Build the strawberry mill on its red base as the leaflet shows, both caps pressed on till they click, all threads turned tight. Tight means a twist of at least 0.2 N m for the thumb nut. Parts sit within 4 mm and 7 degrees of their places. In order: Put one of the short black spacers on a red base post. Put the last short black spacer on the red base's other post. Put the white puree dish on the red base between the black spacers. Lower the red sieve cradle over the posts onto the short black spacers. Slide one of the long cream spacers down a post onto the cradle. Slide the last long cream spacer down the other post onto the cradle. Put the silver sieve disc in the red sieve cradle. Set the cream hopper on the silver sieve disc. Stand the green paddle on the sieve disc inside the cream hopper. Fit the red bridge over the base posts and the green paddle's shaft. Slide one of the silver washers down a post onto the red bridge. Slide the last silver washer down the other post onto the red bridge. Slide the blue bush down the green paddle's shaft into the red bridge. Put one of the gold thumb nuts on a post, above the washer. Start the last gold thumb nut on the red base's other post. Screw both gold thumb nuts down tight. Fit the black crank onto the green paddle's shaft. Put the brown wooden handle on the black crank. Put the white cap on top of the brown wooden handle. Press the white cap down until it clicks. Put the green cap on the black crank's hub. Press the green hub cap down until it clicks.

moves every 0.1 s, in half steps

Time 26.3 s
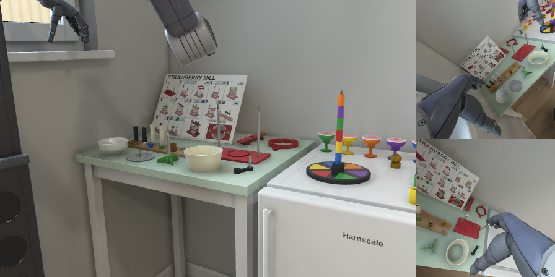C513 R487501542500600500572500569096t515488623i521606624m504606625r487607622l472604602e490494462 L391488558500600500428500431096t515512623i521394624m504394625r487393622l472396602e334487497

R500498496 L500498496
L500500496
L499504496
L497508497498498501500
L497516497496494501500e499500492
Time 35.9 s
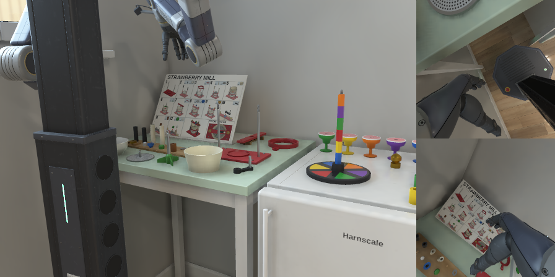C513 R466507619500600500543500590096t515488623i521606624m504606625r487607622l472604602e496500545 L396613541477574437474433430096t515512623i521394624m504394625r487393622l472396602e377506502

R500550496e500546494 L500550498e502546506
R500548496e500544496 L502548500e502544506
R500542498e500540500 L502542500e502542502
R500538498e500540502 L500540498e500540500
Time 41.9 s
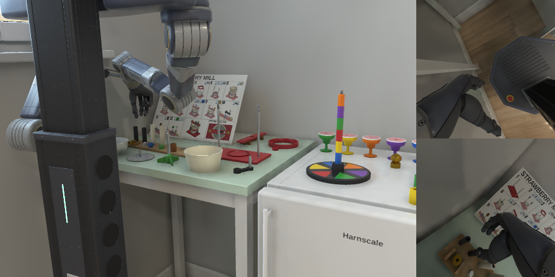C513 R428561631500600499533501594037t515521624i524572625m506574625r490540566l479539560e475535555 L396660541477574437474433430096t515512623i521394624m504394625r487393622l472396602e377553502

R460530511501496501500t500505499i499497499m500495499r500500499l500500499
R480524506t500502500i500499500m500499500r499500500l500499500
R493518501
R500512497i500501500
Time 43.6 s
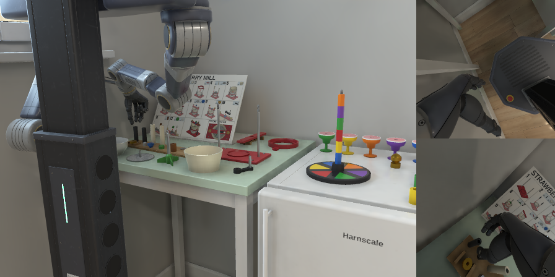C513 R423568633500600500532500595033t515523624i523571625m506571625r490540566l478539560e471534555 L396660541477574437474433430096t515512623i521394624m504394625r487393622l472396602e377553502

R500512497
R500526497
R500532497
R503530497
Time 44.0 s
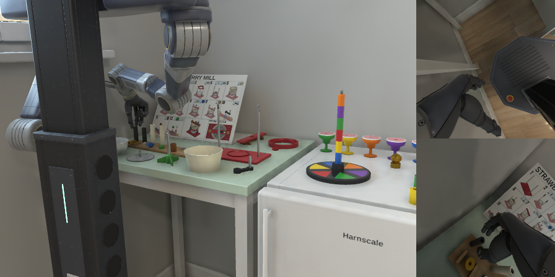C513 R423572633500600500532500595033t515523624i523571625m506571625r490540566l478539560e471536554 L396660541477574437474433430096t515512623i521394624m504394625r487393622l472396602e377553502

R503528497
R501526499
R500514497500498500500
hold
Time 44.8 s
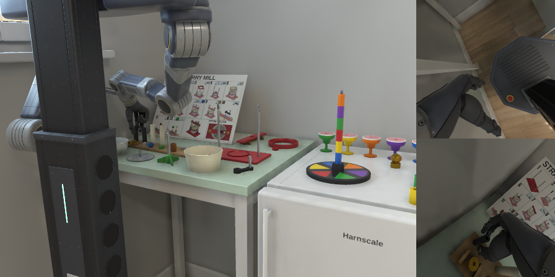C513 R423578633500600500531500595027t515526624i523568625m506568625r490540566l478539560e471537553 L396660541477574437474433430096t515512623i521394624m504394625r487393622l472396602e377553502

Rt500505500i500497501m500495500
Rt500504500i500496500m500495500
Rt500504500i500493500m500495500
Rt500504500i500494500m500495500
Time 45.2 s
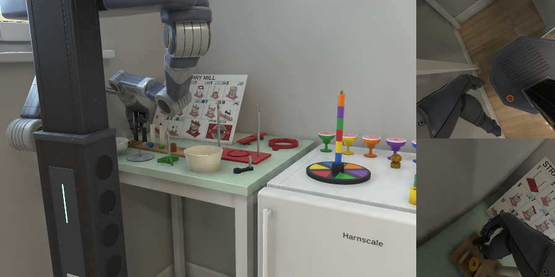C513 R423578633500600500531500595017t515531624i523564626m506562625r490540566l478539560e471537553 L396660541477574437474433430096t515512623i521394624m504394625r487393622l472396602e377553502

Rt500504500i500494500m500495500
Rt500505500i500493500m500495500
Rt500499500i500498500m500494500
Rt500506498i499496498m500498498
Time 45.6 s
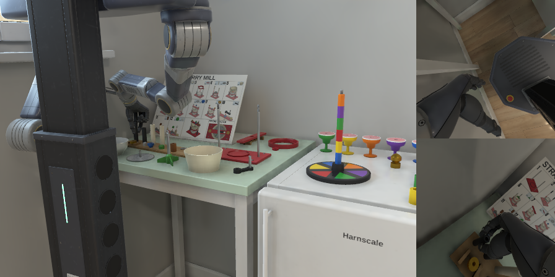C513 R423578633500600500531500595011t515531625i524559626m506556626r490540566l478539560e471537553 L396660541477574437474433430096t515512623i521394624m504394625r487393622l472396602e377553502

Rt501515495i499493497m500495497r500500498l500500498
R500500497t502524491i498490496m500493495r500500497l501500497
Rt503523491i498489496m500491495
R500496497r500500497l501501497
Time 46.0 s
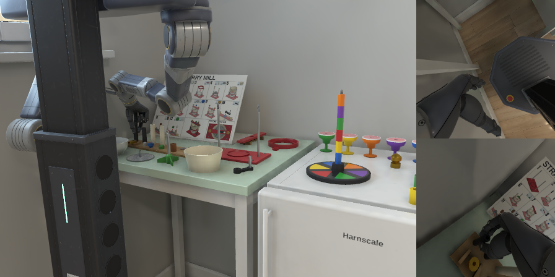C513 R423578633500600500531500595008t515535624i524559626m507557625r491540563l479539557e471537553 L396660541477574437474433430096t515512623i521394624m504394625r487393622l472396602e377553502

R500488497t502521492m499490495r500500497e506494506
R500474497l500500498
R503460497r499500497l500500498
R507446496
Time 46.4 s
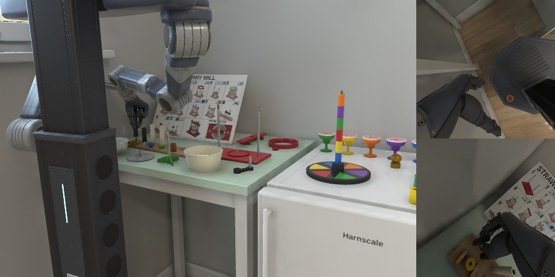C513 R423572633500600500531500595008t515535624i524559626m506557625r490540560l479540554e472536554 L396660541477574437474433430096t515512623i521394624m504394625r487393622l472396602e377553502

R528432492r500501497l500501498
R554424486
R572428482
R582434481i497488495r499501498l500501498
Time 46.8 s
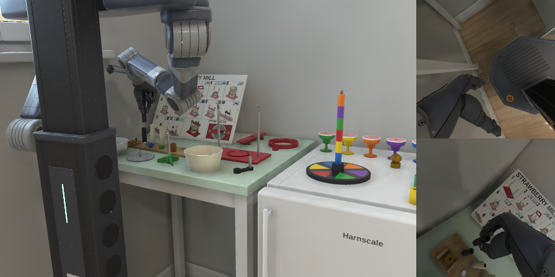C513 R435556630500600500531500595008t515535624i524559626m506557625r490541558l479541552e479536555 L396660541477574437474433430096t515512623i521394624m504394625r487393622l472396602e377553502

R586440479
R586444477
R586444477i498488496r500502499e551502498
R586444474e551498498
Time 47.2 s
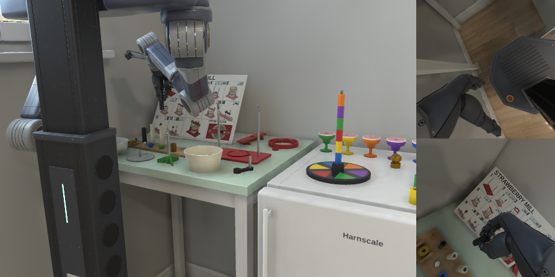C513 R455543626500600500531500595008t515535624i524559626m506557625r490543556l478542551e490538555 L396660541477574437474433430096t515512623i521394624m504394625r487393622l472396602e377553502

R585444467e547498496
R584446462e542498497
R580444458e540496497
R574446455e538492499
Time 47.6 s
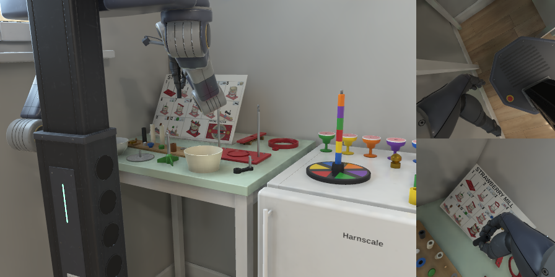C513 R471533618500600500531500595008t515535624i524559626m506557625r490543555l478542551e499537554 L396660541477574437474433430096t515512623i521394624m504394625r487393622l472396602e377553502

R557454461e540486500
R537464469500500500500e582456503
R531474472e603440499
R536478471e591444492
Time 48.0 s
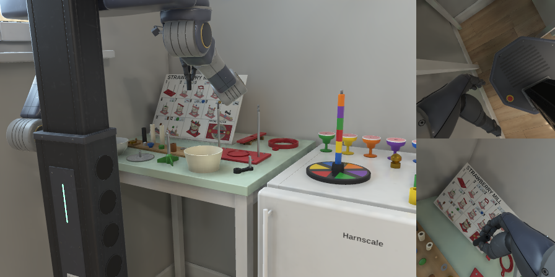C513 R481525611500600500531500595008t515535624i524559626m506557625r490543555l478542551e516530553 L396660541477574437474433430096t515512623i521394624m504394625r487393622l472396602e377553502

R541466459e593434484
R553452442e605418470
R560448430e605416453
R559450425e590424443
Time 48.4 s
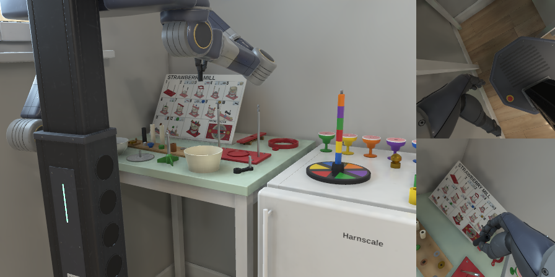C513 R494514598500600500531500595008t515535624i524559626m506557625r490543555l478542551e538514546 L396660541477574437474433430096t515512623i521394624m504394625r487393622l472396602e377553502

R559464423e580440427
R560480421e576452406
R553514434499500499500e566474396
R537552452e550492394
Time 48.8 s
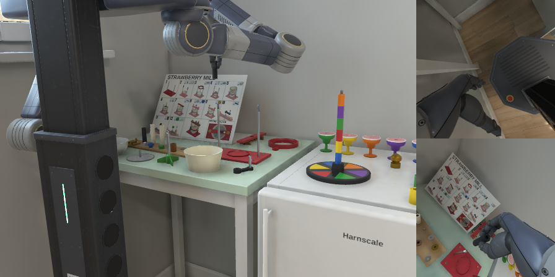C513 R506515582501600500531500595008t515535624i524559626m506557625r490543555l478542551e554503527 L397660540477574437474433430096t515512623i521394624m504394625r487393622l472396602e377553502

R520566472e533502414
R506560489e515514449
R499542499e503518477
R497526500e499514490
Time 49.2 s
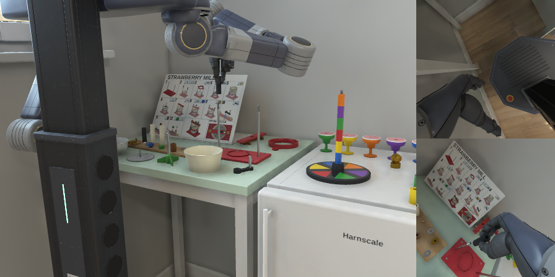C513 R508526580500600500531500595008t515535624i524559626m506557625r490543555l478542551e558506514 L397660540477574437474433430096t515512623i521394624m504394625r487393622l472396602e377554502

R497512500t503520493i497487495e500508494
R499502499
hold
R497500497
hold
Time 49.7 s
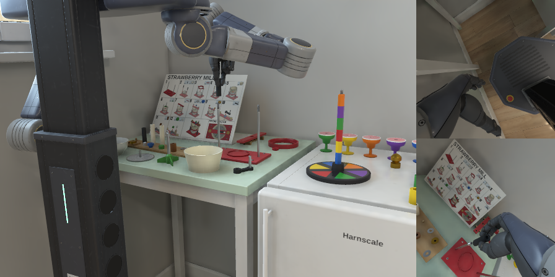C513 R508527580500600500531500595008t516535624i524559626m506557625r490543555l478542551e558507513 L397660540477574437474433430096t515512623i521394624m504394625r487393622l472396602e377553502

hold
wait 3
R497500500
hold
R496498499
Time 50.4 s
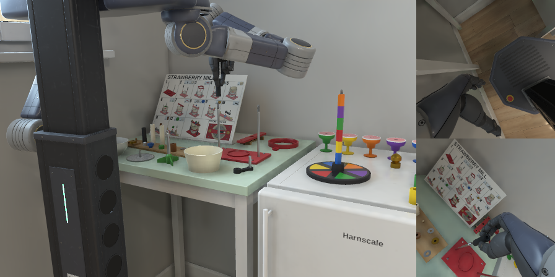C513 R508528580500600500531500595008t516535624i524559626m506557625r490543555l478542551e558507513 L397660541477574437474433430096t515512623i521394624m504394625r487393622l472396602e377553502

hold
hold
R499510499504502501500
R497522500506502503500
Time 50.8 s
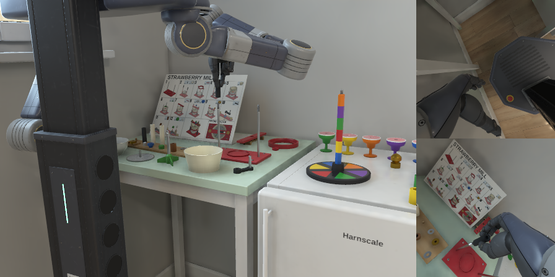C513 R507529580500600501532499595008t516535624i524559626m506557625r490543555l478542551e558508513 L396660541477574437474433430096t515512623i521394624m504394625r487393622l472396602e377553502

R497524500504500501500
R499522499
R499518499
R497518497
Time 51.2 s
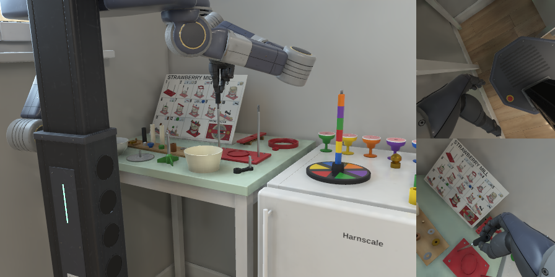C513 R507534581499600503532498595008t516535624i524559626m506557625r490543555l478542551e558512510 L397660540477574437474433430096t515512623i521394624m504394625r487393622l472396602e377553502

R497530497
R499544499501500504500
R501552499504500513500e492544446
R503554497507500521500e485554425
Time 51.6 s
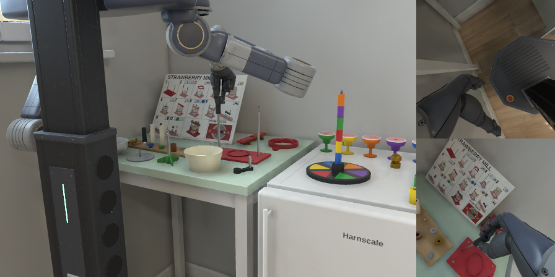C513 R508545581493600504532498595008t516535624i524559626m506557625r490543555l478542551e556519503 L397660541477574437474433430096t515512623i521394624m504394625r487393622l472396602e377553502

R503550494510500527500e472564412
R501546496511498531500e462564408
R501544496512498533500e454556413
R500546497511500531500t501521492m500491496
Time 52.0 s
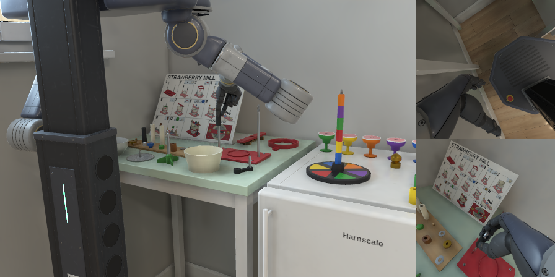C513 R508555580470595512532498595009t516535624i524559626m506557625r490543555l478542551e549532484 L397660540476574437474433430096t515512623i521394624m504394625r487393622l472396602e377553502

R500554497510500527500
R499560499507500521500
R497566497504500513500
R496566499
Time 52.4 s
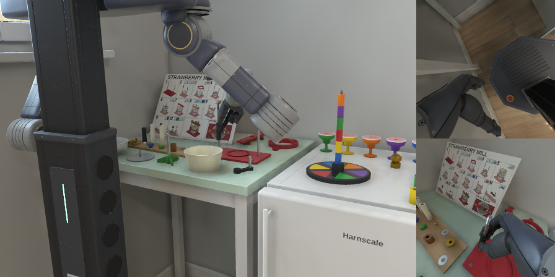C513 R508567580458589517532497595009t514535624i524559626m506559625r490543555l478542551e538541472 L397660540477574437474433430096t515512623i521394624m504394625r487393622l472396602e377553502

R496556499
R496544499
R496534499t505520493m500488495
R496524499
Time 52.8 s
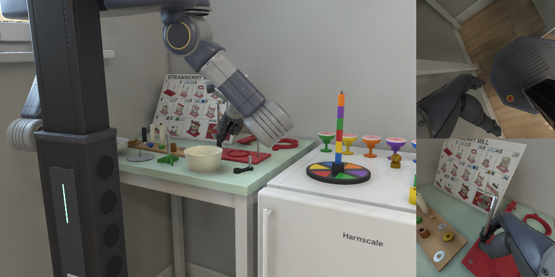C513 R508577580458589517532497595009t513535624i524559626m506559626r490543555l478542551e534544470 L397660540476574437474433430096t515512623i521394624m504394625r487393622l472396602e377553502

hold
R497504497
hold
R496504499
Rt504515495i498489496m499491496
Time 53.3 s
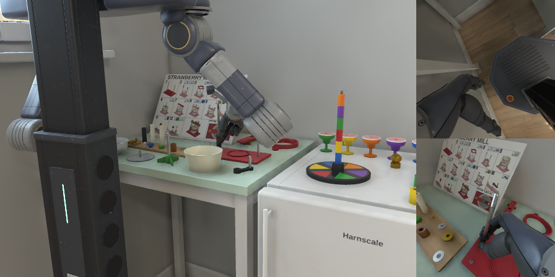C513 R508578580458589517532497595009t513535624i524559626m507559626r490543555l478542551e534544470 L397660540477574437474433430096t515512623i521394624m504394625r487393622l472396602e377553502

Rt501505499i499496499m500497499
Rt500499500i500501500m500501500
Rt500498500i500502500m500502500
Rt500497500i500503500m500504500
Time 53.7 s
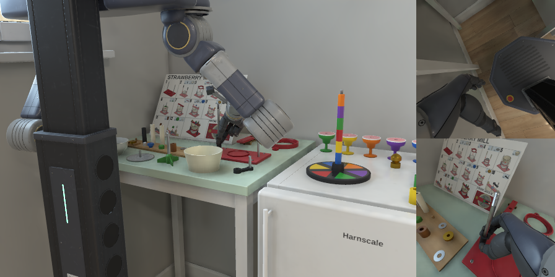C513 R507579580458589517532497595013t513533624i524561626m507561626r490543555l478542551e534544470 L397660541477574437474433430096t515512623i521394624m504394625r487393622l472396602e377553502

Rt500496500i499504500m500504500
Rt501490500i499510499m500511500r500498504l500498504
Rm500509500l500499503
Rt501494500m500505500r500498507l501498506
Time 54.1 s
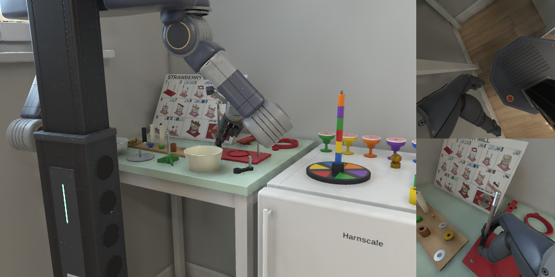C513 R507579580458589517532498595032t514524624i523570625m507571626r490541559l478541554e534544470 L396660540477574437474433430096t515512623i521394624m504394625r487393622l472396602e377553502

Rt501498500i500502500r500500504l500499503
Rr500500502l500500503
Rr500500502l500500502
R501494499i500499500
R511474494r500500502
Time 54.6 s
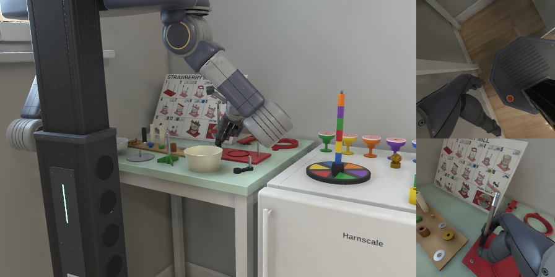C513 R508578580458589517532498595033t515523624i523571625m507571626r490541564l478540558e534544470 L396660540477574437474433430096t515512623i521394624m504394625r487393622l472396602e377553502

R521454490r500500502l501500501e527472496
R523442489
R523438489r500499501
R516424493499498499500l500500501
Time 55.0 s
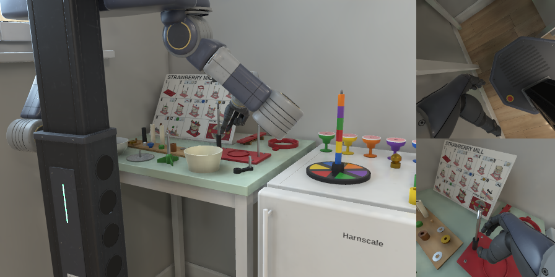C513 R513567578458589517532497595033t515523624i523570625m507571626r490541566l479539559e540537469 L397660540477574437474433430096t515512623i521394624m504394625r487393622l472396602e377553502

R504410499499496496500
R496402504499496493500e551450537
R491398508499496493500e553440548
R483400517497496491500e555434564
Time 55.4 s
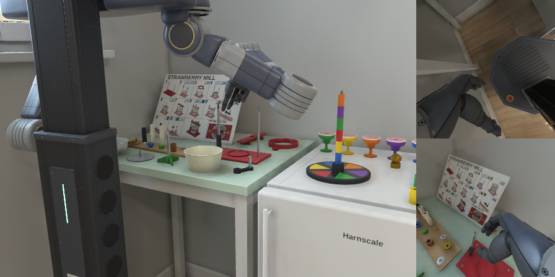C513 R514548578461591515530497596033t515523624i523570625m507571626r490540566l479539560e550527476 L397660540477574437474433430096t515512623i521394624m504394625r487393622l472396602e377553502

R473408529497496491500e552428584
R459424546497494489500e542426608
R446446562497492489500e527432619
R437478573497492489500e506448626
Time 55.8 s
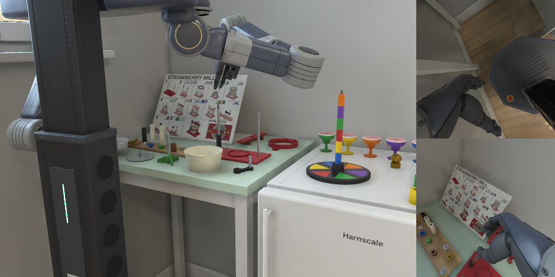C513 R506529588469594510524498597033t515523624i523570625m507571626r490540566l479539560e560510499 L397660540476574437474433430096t515512623i521394624m504394625r487393622l472396602e377553502

R433506577497494489500e489468623
R429524573499494490500e478484609
R429532567500494492500e467492600
R425536560499496490500e460490599
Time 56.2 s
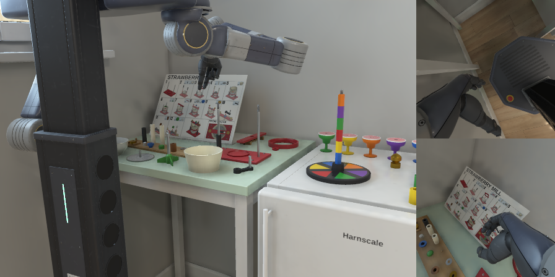C513 R491533605476597507520498598033t515523624i523570625m507571626r490540566l479539560e555505524 L397660541476574437474433430096t515512623i521394624m504394625r487393622l472396602e377553502

R420536556499496490500e453490594
R416536552500494489500
R412536545499494490500
R408536535499494490500
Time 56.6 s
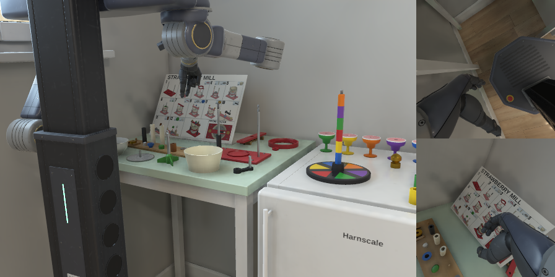C513 R473541617483598504515499599033t515523624i523570625m507571626r490540566l479539560e542504545 L396660541477574437474433430096t515512623i521394624m504394625r487393622l472396602e377553502

R406536528499494490500e426498570
R405534521499494490500e420494564
R404534516499494490500e416500557
R405538515499496490500e413506549
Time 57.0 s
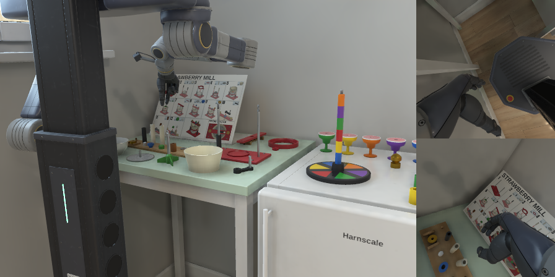C513 R452549622491600501511500599033t515523624i523570625m507571626r490540566l479539560e524504560 L396660541477574437474433430096t515512623i521394624m504394625r487393622l472396602e377553502

R409542513500496492500e409508542
R421550511500494492500e418512530
R436554509499494493500e428516521
R460550505499496496500
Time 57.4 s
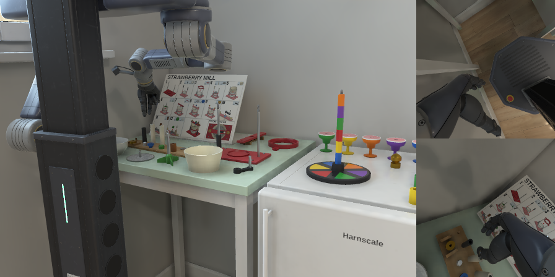C513 R436559625497600500507500600033t515523624i523570625m507571626r490540566l479539560e506506567 L396660541477574437474433430096t515512623i521394624m504394625r487393622l472396602e377553502

R483542500500498497500
R497530497
R501518496
hold
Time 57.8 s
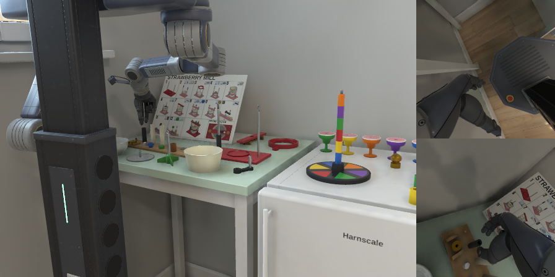C513 R432567626499600499506501600033t515523624i523570625m507571626r490540566l479539560e503510567 L396660541477574437474433430096t515512623i521394624m504394625r487393622l472396602e377553502

R500502497
hold
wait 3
R501498499
R503498497
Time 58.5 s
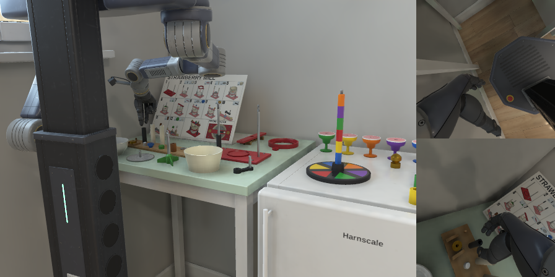C513 R432568626499600499506501600033t515523624i523570625m507571626r490540566l479539560e503510567 L396660541477574437474433430096t515512623i521394624m504394625r487393622l472396602e377553502

hold
R503498497
hold
hold
R501512496501500499500
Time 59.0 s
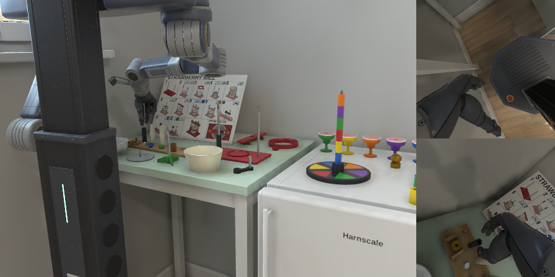C513 R432568626499600499506501600033t515523624i523570625m507571626r490540566l479539560e503510566 L396660541477574437474433430096t515512623i521394624m504394625r487393622l472396602e377553502

R501526496
R501530496
R501528496e496510499
R501528499e494506500
